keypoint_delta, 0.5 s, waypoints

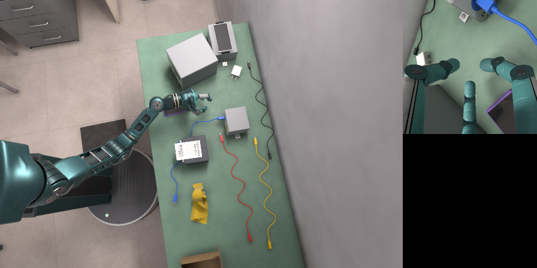R 16 1188 390, 68 72 16, -69 70 -18, 35, tips 0 -26 153, 22 13 152, -23 13 153. Base. Camera 1253, 0 98 19, 100 0 0

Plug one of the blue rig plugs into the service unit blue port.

R504512527476523513477509507t500500500i500500500m500500500 B500500500
